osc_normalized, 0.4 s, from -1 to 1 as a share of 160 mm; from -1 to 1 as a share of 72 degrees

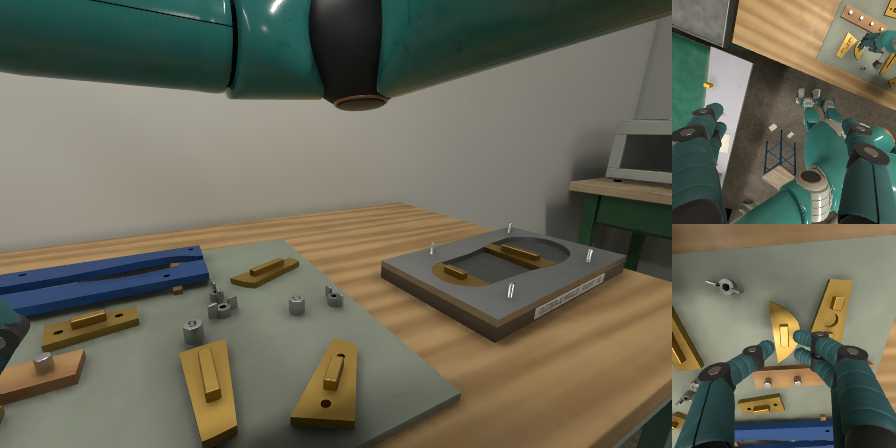R 465 -2 904, 1 0 -100, 32 95 0, 21, tips 0 -19 145, 12 18 146, -12 19 147. L 327 330 1317, 0 0 -100, 0 -100 0, 126, tips 0 75 145, 12 -74 147, -12 -74 147. Base. Head -46 16. Camera 173 -67 1070, 67 -69 -28, -72 -70 0

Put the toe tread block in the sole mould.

[0.006, 0.001, -0.169, 0.000, 0.000, 0.000, 0.67, 0.000, 0.000, 0.000, 0.000, 0.000, 0.000, 0.000, 0.000, 0.000, 0.000, 0.000, 0.000, 0.000, 0.000, 0.000, -1.00, 0.000, 0.000, 0.000, 0.000, 0.000, 0.000, 0.000, 0.000, 0.000, 0.000, 0.000, 0.000, 0.000, 0.000]
